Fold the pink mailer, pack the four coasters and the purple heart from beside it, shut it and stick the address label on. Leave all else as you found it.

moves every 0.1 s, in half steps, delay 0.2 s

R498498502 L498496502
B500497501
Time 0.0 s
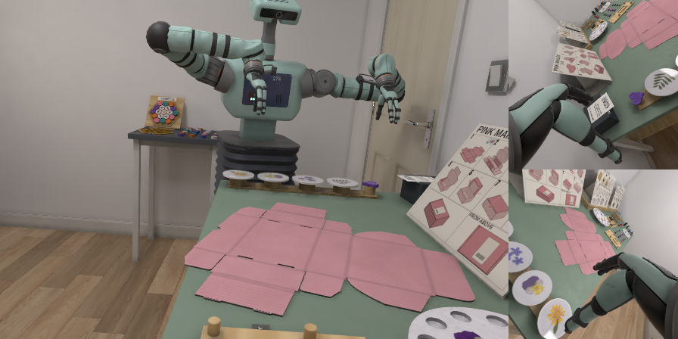C513 R504518546500600500519500402081t513490603i518589604m503590605e425469560 L611518570500600500481500598081t513510603i518411604m503411605e645496654

B500490502
B500481503
B499472505
B499463507
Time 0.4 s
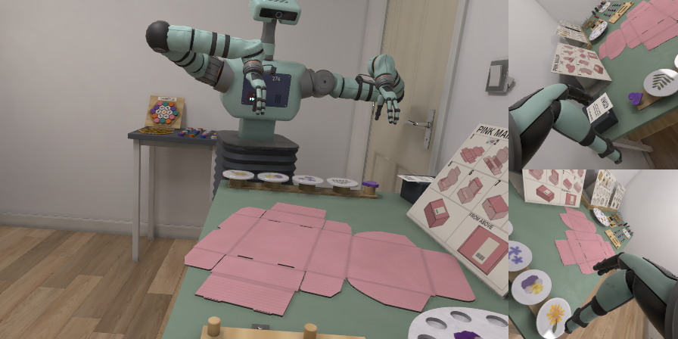C513 R500518545499600500520500402081t513490603i518589604m503590605e421469559 L607519570499600500480500598081t513510603i518411604m503411605e640496653

B500455509
B500448510
L498498500 B499442511
B499438512
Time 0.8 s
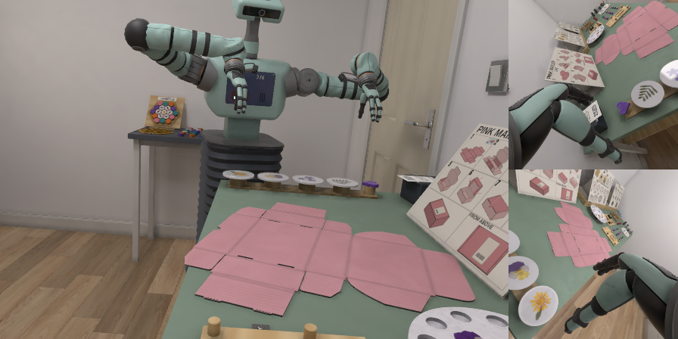C513 R484518541500600500522500403081t513490603i518589604m503590605e404469553 L591518569500600500478500598081t513510603i518411604m503411605e622496653

B500435512
B500433512
B499432513
B499433513
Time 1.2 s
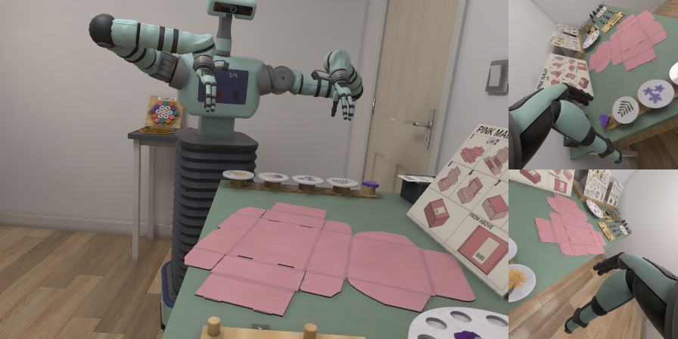C513 R461518535500600500526500403081t513490603i518589604m503590605e381469544 L566518567500600500474500597081t513510603i518411604m503411605e593496652

B500436512
B500440511
B499445510
B499452509
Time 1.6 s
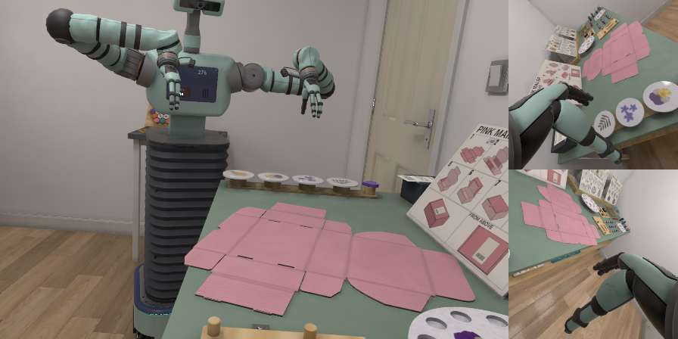C513 R437518528500600500530500405081t513490603i518589604m503590605e357469534 L541518563500600500470500596081t513510603i518411604m503411605e565496650

B500459508
B500467507
B499476505
B499485502
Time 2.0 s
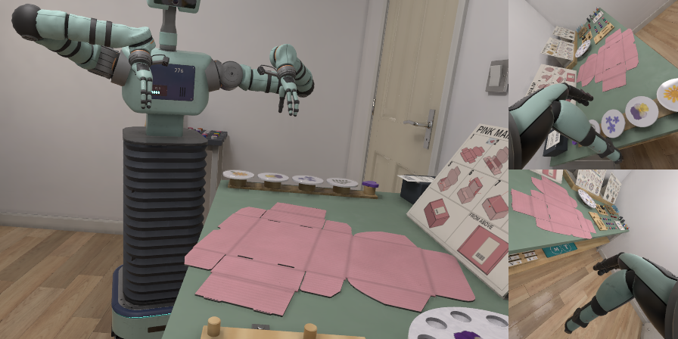C513 R421518522500600500532500405081t513490603i518589604m503590605e342469526 L524518560500600500468500595081t513510603i518411604m503411605e547496648

B500494501
B502497503
B504494507
B507488512
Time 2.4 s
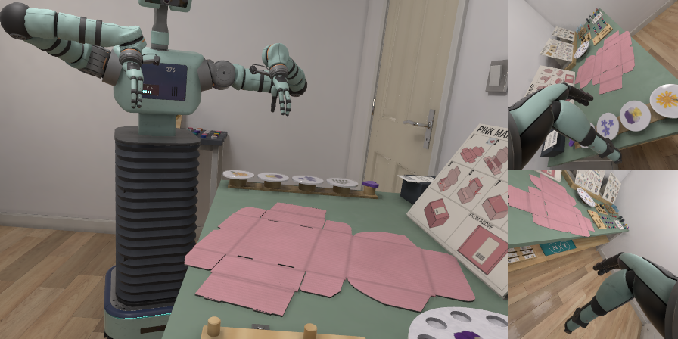C513 R419518522500600500533500406081t513490603i518589604m503590605e339469524 L522518560500600500467500595081t513510603i518411604m503411605e543496648

B510482517
B513478522
B515473527
B518469531
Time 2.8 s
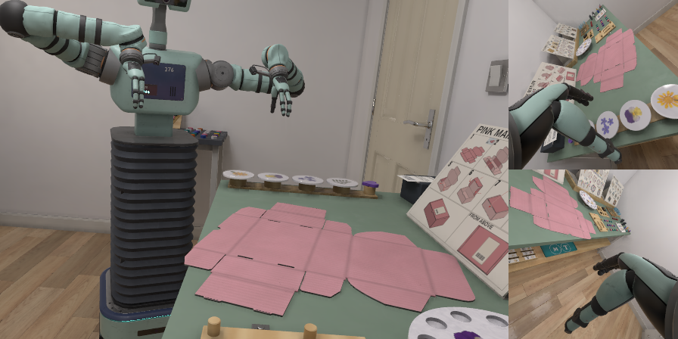C513 R419518516500600500538500407081t513490603i518589604m503590605e338469515 L520518560500600500463500593081t513510603i518411604m503411605e537496648

R500496502 B521465535
B523460539
B525456543
B527454546
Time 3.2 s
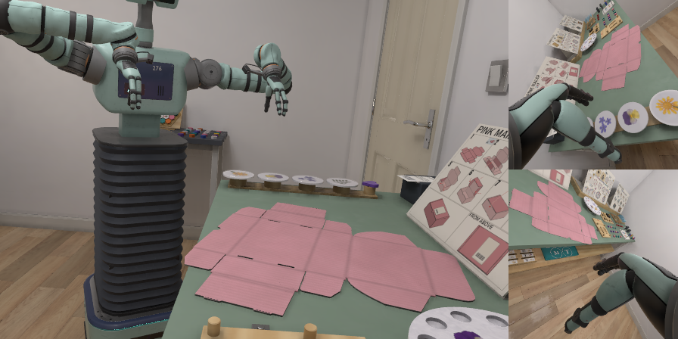C513 R420518504500600500547500412081t513490603i518589604m503590605e340469494 L516519559500600500453500588081t513510603i518411604m503411605e523496648

B529450549
B531447552
B533445555
B535443557
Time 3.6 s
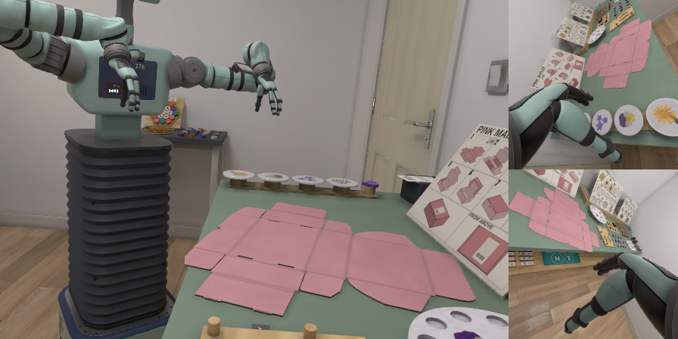C513 R423518487500600500560500420081t513490603i518589604m503590605e346469466 L509518556500600500440500580081t513510603i518411604m503411605e503496645

B536441559
B536440560
B537439561
B538439561
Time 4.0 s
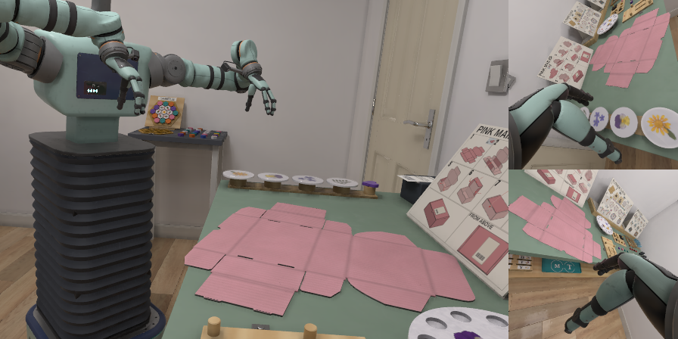C513 R431518468500600500574500432081t513490603i518589604m503590605e358469433 L503518551500600500427500568081t513510603i518411604m503411605e480496638

B538438562
B537438562
B537439561
B536441559
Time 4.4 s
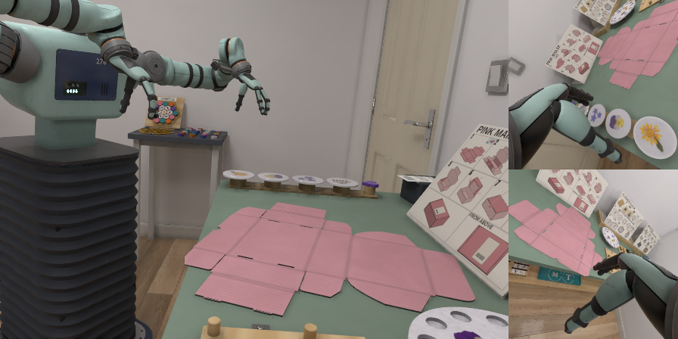C513 R442518450500600500585500448081t513490603i518589604m503590605e378469402 L497518545500600500415500553081t513510603i518411604m503411605e458496627

B535442558
B534443557
B533445555
B532447552
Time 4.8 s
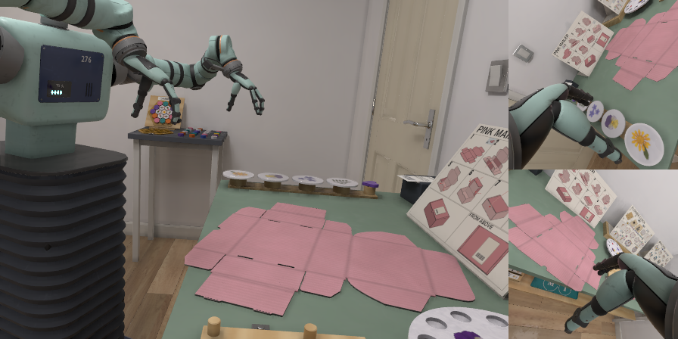C513 R455518435500600500593500464081t513490603i518589604m503590605e401469376 L492518539500600500407500536081t513510603i518411604m503411605e440496612

B529450549
B527454546
B525457543
B523461539
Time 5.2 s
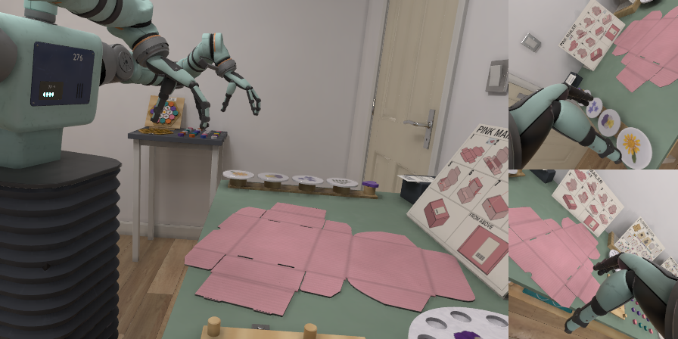C513 R469518424500600500598500479081t513490603i518589604m503590605e424469358 L489518532500600500402500522081t513510603i518411604m503411605e426496597

B521465535
B518469530
B515473526
B512478522
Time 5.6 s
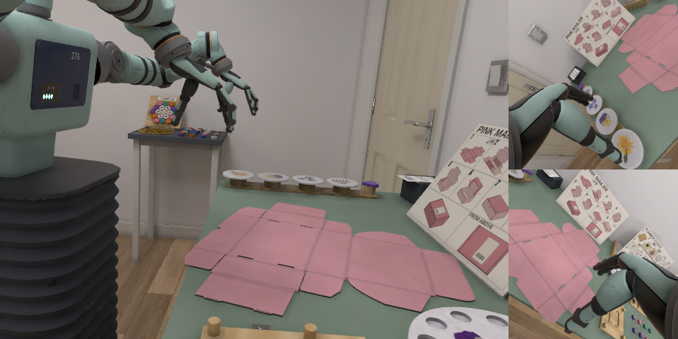C513 R481518418500600500600500490081t513490603i518589604m503590605e443469347 L488518527500600500400500510081t513510603i518411604m503411605e418496585

B510482517
B507487512
B504493508
hold
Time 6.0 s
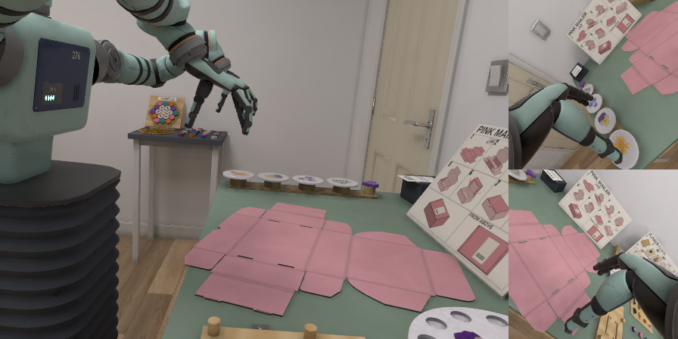C513 R485518416500600500600500495081t513490603i518589604m503590605e452469343 L488518525500600500400500505081t513510603i518411604m503411605e414496579

hold
hold
hold
hold
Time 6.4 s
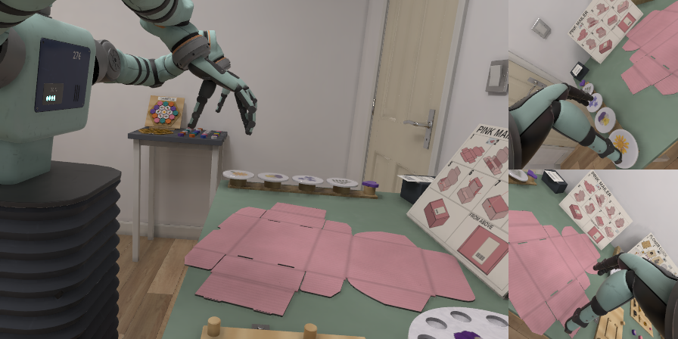C513 R486518416500600500600500496081t513490603i518589604m503590605e453469343 L487518526500600500400500505081t513510603i518411604m503411605e414496578

hold
R498490498e494480503 L498490498e486440503
R496478498e485446506 L496476498e464354500
R494468499e481432508 L492468499e464330486
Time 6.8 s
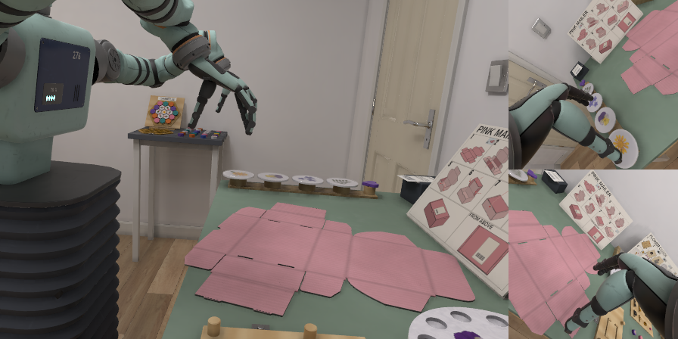C513 R486517416500600500600500496081t513490603i518589604m503590605e453467343 L488517526500600500400500504081t513510603i518411604m503411605e413491579

R496472496e485444508 L494474499e480384484
R500488496e491464507 Le495454492
hold
hold
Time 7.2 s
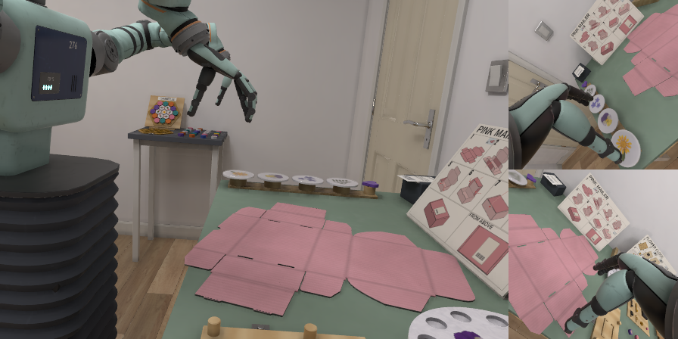C513 R485513416500600500600500496081t513490603i518589604m503590605e449455344 L487513526500600500400500504081t513510603i518411604m503411605e408465576

R500498500
hold
hold
Lt500503499i500496498m500498499
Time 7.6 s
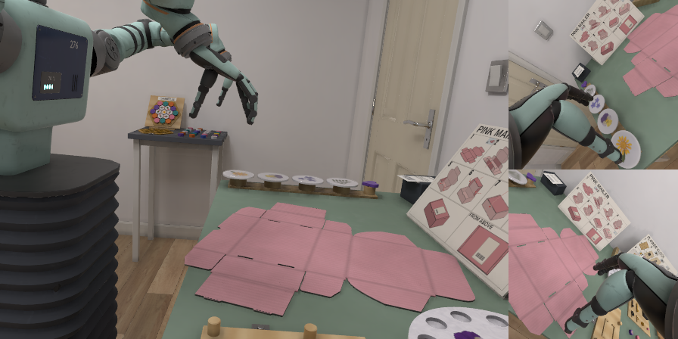C513 R486513416500600500600500496081t513490603i518589604m503590605e449455345 L488514526500600500400500505081t513510603i518411604m503411605e408465576

Lt500510495i500489494m500493496
Lt498515491i500484490m500487492
Lt500517488i500482488m500486491
Lt500512490i500487490m500486490
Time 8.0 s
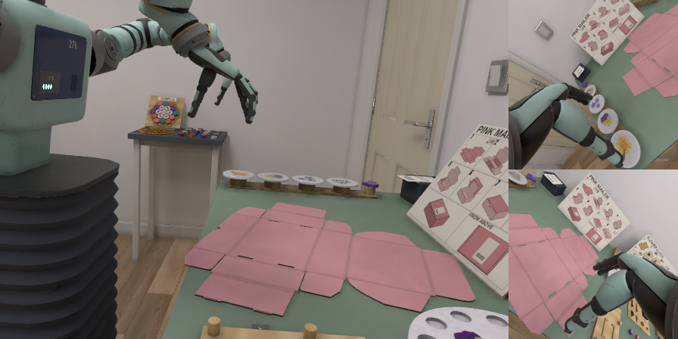C513 R486513416500600500600500496081t513490603i518589604m503590605e449455344 L488514526500600500400500505081t512522598i518402600m503402600e408465576

Lt500507493i500491492m500490492
L496496500i500494494
Lt500501499i500495495
Lt501501499i500496495
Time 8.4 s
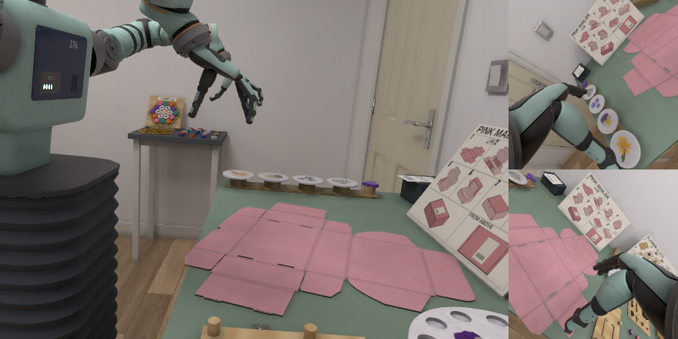C513 R486513416500600500600500496081t513490603i518589604m503590605e449454344 L488514526500600500400500505081t512531589i517392594m503390591e408465576

Li500496496
Li501497495
Rt500499500i500501500 Li501497496
Rt500495498i500506497m500503498 Li501498496
Rt498488493i500514492m500510494 Li500500499
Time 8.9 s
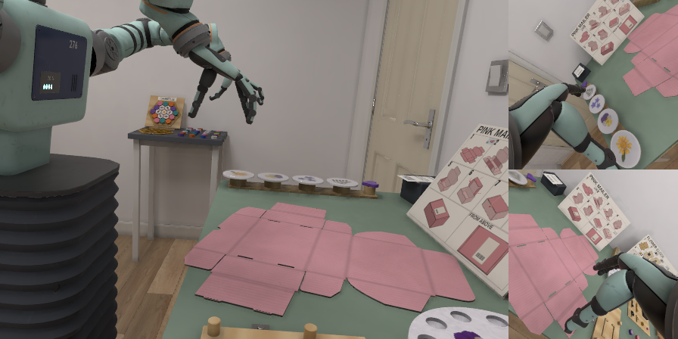C513 R486513416500600500600500496081t513489603i518589604m503590605e449455344 L488514526500600500400500505081t513531589i518389590m503389591e408465576

Rt500483489i500517489m500514491
Rt500484488i500517488m500514490
Ri500512490m500512491
Rt500495495i500509492m500508494
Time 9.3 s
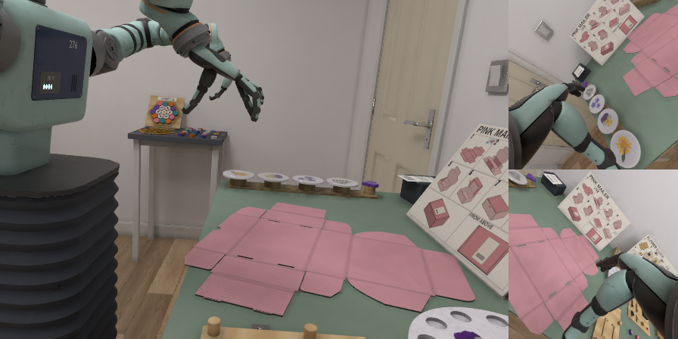C513 R486513416500600500600500496081t512474594i518603597m503602597e449454344 L488514526500600500400500505081t513531589i518389590m503389591e408465576

Rt500498498i500505494
Ri500501497
Rm500501499
R496500502504502502500
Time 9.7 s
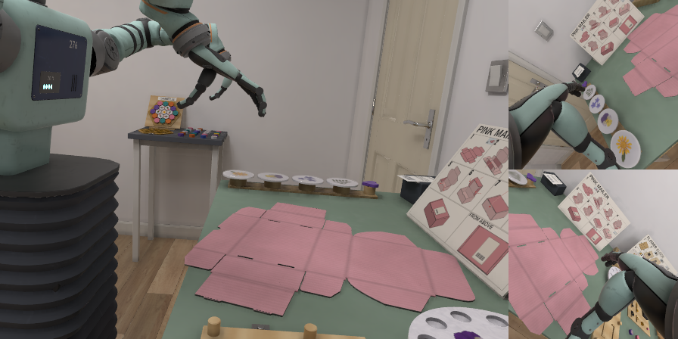C513 R486513416500600500600500496081t512469589i518611590m503610591e449454344 L488514526500600500400500505081t513531589i518389590m503389591e408465576

R491504509511504507500e502504500
R486508516518506514500e502506500
R480510524524510520500e502506496
R475512533533516525500e504512498
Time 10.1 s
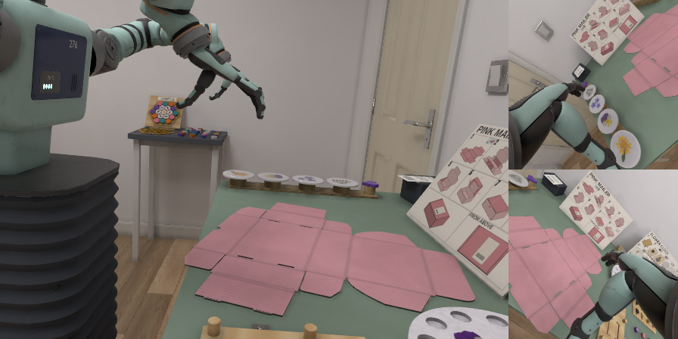C513 R484514419494600507600507493081t512469589i518610589m503611591e449455344 L488514526500600500400500505081t513531589i518389590m503389591e408465576

R472510539542522532500e504518496
R467506548549528541500e503520494
R466498556555534548500e504520496
R466486564560542556500e506526495
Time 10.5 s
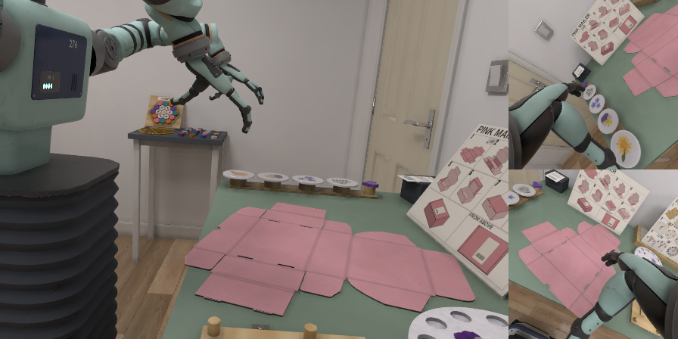C513 R477517429474589538592534483081t512469589i518610589m503611591e450458344 L488514526500600500400500505081t513531589i518389590m503389591e408465576

R473470569565550564500e503524494
R483454568570558573500e503528490
R501438564573566581500e503534490
R524426556574572591500e503534490
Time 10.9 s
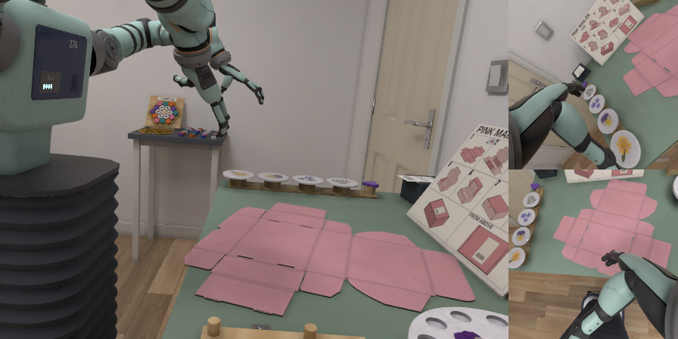C513 R472510446465543583556581482081t512469589i518610589m503611591e451463343 L488514526500600500400500505081t513531589i518389590m503389591e408465576

R549418541575576601500e503534492
R575418520578580608500e501536490
R598426496578584614500e499536488
R615444470577584619500e499532492
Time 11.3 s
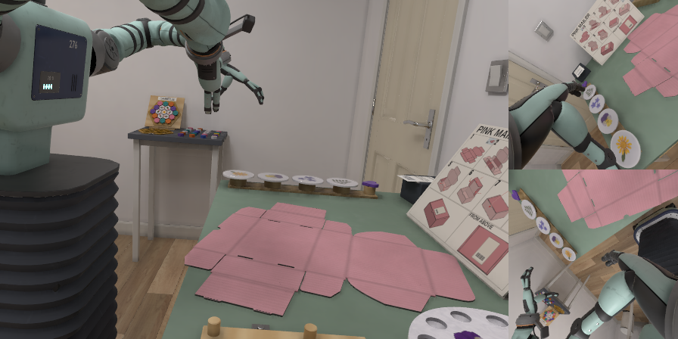C513 R487489456525475593474591532081t512469589i518610589m503611591e452469341 L488514526500600500400500505081t513531589i518389590m503389591e408465576

R623466447579584620500
R627490424579586618500
R619520407579586616500
R602544395578586612500e497520494
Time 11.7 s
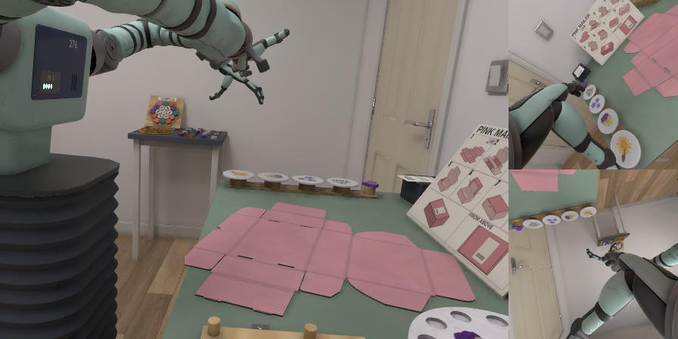C513 R514484444587486547457528586081t512469589i518610589m503611591e451475339 L488514526500600500400500505081t513531589i518389590m503389591e408465576

R579564389577586605500e497518494
R555578390573588599500e500514498
R529588394566586592500e498512496
R506590403559584584500e500510500
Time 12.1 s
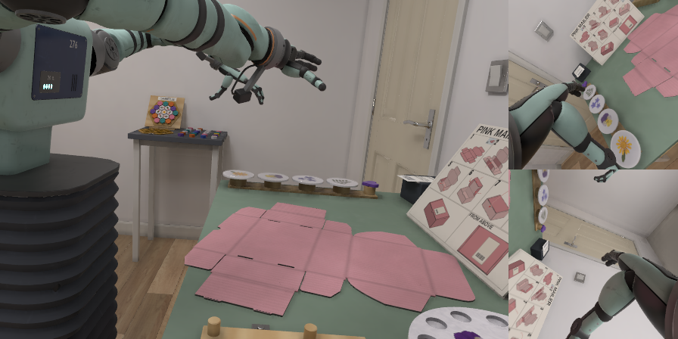C513 R533500419585552497526462589081t512469589i518610589m503611591e450478338 L488514526500600500400500505081t513531589i518389590m503389591e408465576

R485588413550582577500
R470582425544578570500
R459572436535574563500
R452560449526566556500e500508500
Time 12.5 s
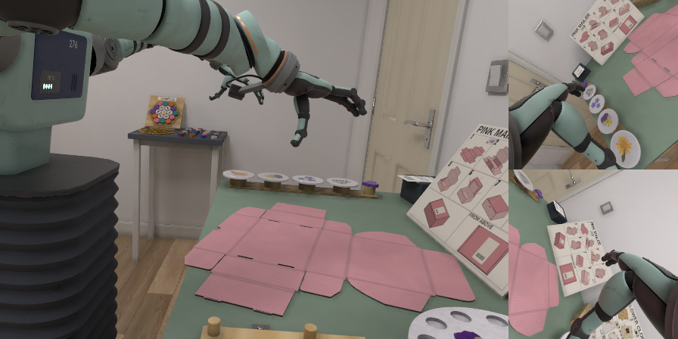C513 R530521400534593489589472536081t512469589i518610589m503611591e449481336 L488514526500600500400500505081t513531589i518389590m503389591e408465576

R451548457521558548500e500510500
R454538465514548541500e500508500
R457528474510540535500e502506502
R464520480507534529500e502504502
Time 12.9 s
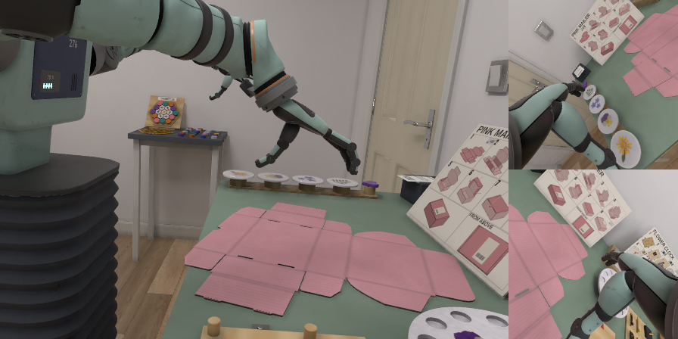C513 R518533391495600500599505490081t512469589i518610589m503611591e449482336 L488514526500600500400500505081t513531589i518389590m503389591e408465576

R472512485504524522500e502504502
R479506490503516514500
R487502495501508508500
hold
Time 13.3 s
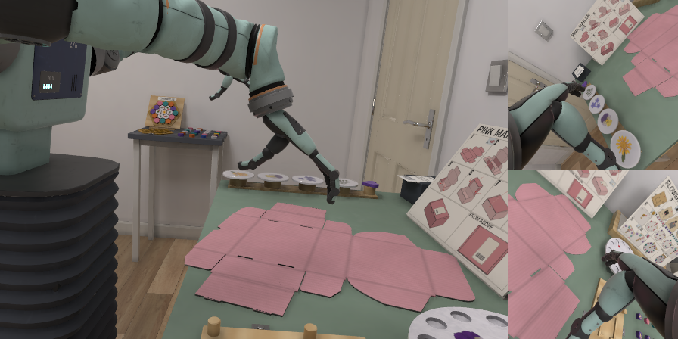C513 R512537388478597507593523472081t512469589i518610589m503611591e449483335 L488514526500600500400500505081t513531589i518389590m503389591e408465576

hold
R498498498
hold
hold
R496494498
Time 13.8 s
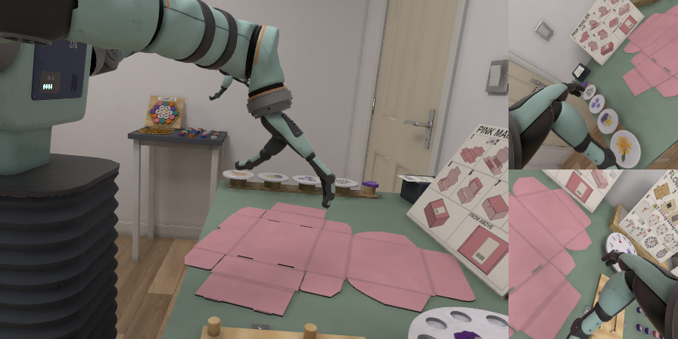C513 R511537387477597507593524471081t512469589i518610589m503611591e449483336 L488514526500600500400500505081t513531589i518389590m503389591e408465576

hold
hold
R498500498i500500501m500500501 L502500498t500500501i500502501m500501501
R504510498t501506505i500494505m500494505 L528518479500504502500t500494506i500507506m500506505e561596508
R510520495t501511508i500488509m500488509 L556536458500508504500t500489509i500513509m500512509
